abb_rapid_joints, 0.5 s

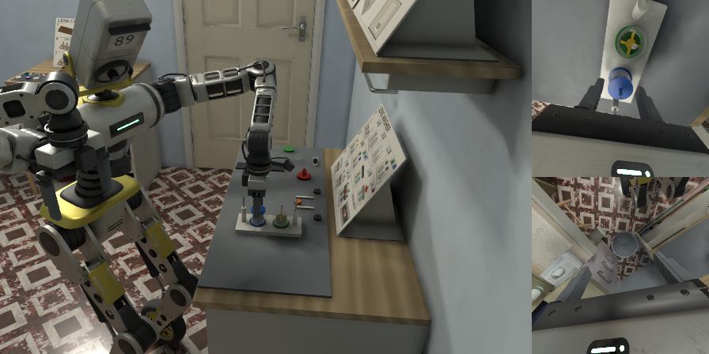R joints -3 115 36 124 -50 100 -133, 278 -292 1080, 0 0 -100, 0 100 0, 110. L joints 104 42 -116 112 -86 71 90, 405 169 836, 0 0 -100, 41 -91 0, 56. Torso joints 336. Base. Camera 922 -746 1539, -41 76 -50, 87 49 2
T_ROB_R: MoveAbsJ [-2.6,115.4,36.0,124.0,-50.2,99.7,-133.4], vmax, fine, tool0;
T_ROB_R: g_MoveTo 110.0;
T_ROB_L: MoveAbsJ [104.2,42.5,-116.2,111.8,-86.2,70.9,90.5], vmax, fine, tool0;
T_ROB_L: g_MoveTo 56.1;
Set_torso [335.7];
Set_base [0.0,0.0,0.0];

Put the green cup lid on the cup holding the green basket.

T_ROB_L: MoveAbsJ [108.8,44.3,-115.6,113.2,-82.2,73.6,88.8], vmax, fine, tool0;
